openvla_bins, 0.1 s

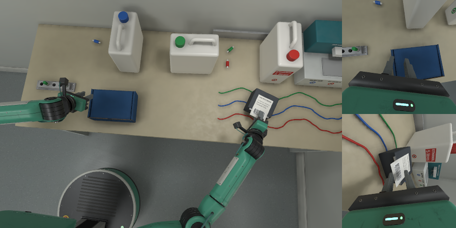R 413 10 982, 41 -62 67, 24 -64 -73, 30. L -381 -84 941, 20 -32 92, 94 33 -9, 30. Base. Camera 1883, -2 -20 -98

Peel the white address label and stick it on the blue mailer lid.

128 128 127 128 128 128 69 128 128 128 128 128 128 68 128 128 128
